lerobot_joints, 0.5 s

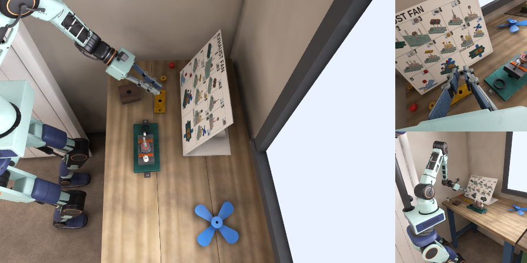R joints -16 35 24 126 71 -61 152, 551 136 147, 77 -33 -55, -40 -92 -1, 16. Torso joints 356. Base. Camera 568 -545 1058, 12 46 -88, 99 -11 8
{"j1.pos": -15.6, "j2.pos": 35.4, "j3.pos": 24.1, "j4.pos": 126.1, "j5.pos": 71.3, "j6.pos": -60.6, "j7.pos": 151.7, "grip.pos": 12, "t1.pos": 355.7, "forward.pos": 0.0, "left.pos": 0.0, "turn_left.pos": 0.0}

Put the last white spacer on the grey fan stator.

{"j1.pos": -9.9, "j2.pos": 31.8, "j3.pos": 20.3, "j4.pos": 133.1, "j5.pos": 76.1, "j6.pos": -61.7, "j7.pos": 158.0, "grip.pos": 5, "t1.pos": 355.7, "forward.pos": 0.0, "left.pos": -0.2, "turn_left.pos": 0.0}
